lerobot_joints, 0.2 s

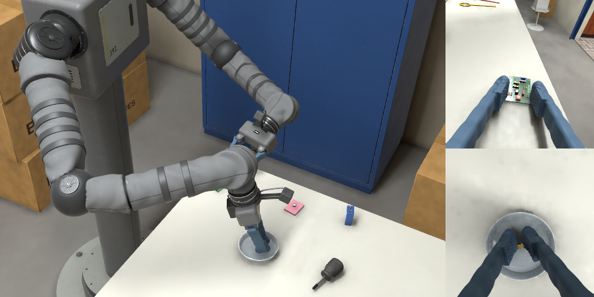R joints 54 48 -53 91 -148 100 -18, 619 -310 872, 26 10 -96, 36 -93 0, 8. L joints 38 15 -50 81 -101 83 -99, 452 -123 870, -32 -88 -35, -94 34 0, 30. Camera 880 -1209 1957, -28 71 -65, 93 38 0
{"right_j1.pos": 53.9, "right_j2.pos": 47.8, "right_j3.pos": -53.1, "right_j4.pos": 91.3, "right_j5.pos": -147.7, "right_j6.pos": 99.7, "right_j7.pos": -17.6, "right_grip.pos": 7, "left_j1.pos": 38.3, "left_j2.pos": 15.3, "left_j3.pos": -50.4, "left_j4.pos": 80.7, "left_j5.pos": -100.7, "left_j6.pos": 83.0, "left_j7.pos": -98.8, "left_grip.pos": 24}

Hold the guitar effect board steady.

{"right_j1.pos": 54.3, "right_j2.pos": 47.9, "right_j3.pos": -53.1, "right_j4.pos": 91.6, "right_j5.pos": -147.7, "right_j6.pos": 100.3, "right_j7.pos": -17.4, "right_grip.pos": 4, "left_j1.pos": 38.3, "left_j2.pos": 15.3, "left_j3.pos": -50.5, "left_j4.pos": 80.6, "left_j5.pos": -100.8, "left_j6.pos": 83.0, "left_j7.pos": -98.8, "left_grip.pos": 23}
